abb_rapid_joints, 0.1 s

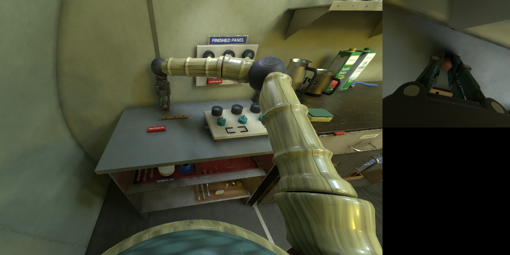R joints 110 16 73 77 -68 -84 57, 841 51 23, 0 1 -100, 1 -100 -1, 20. Torso joints 398. Base. Head -8 40. Camera 134 -12 436, 76 -11 -64, -14 -99 0
MoveAbsJ [110.1,16.2,73.2,77.2,-68.5,-83.8,56.7], vmax, fine, tool0;
g_MoveTo 19.9;
Set_torso [397.9];
Set_base [0.0,0.0,0.0];
Set_head [-7.9,40.1];

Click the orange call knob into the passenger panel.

MoveAbsJ [110.8,16.3,73.2,77.4,-67.9,-84.2,56.7], vmax, fine, tool0;
g_MoveTo 10.0;
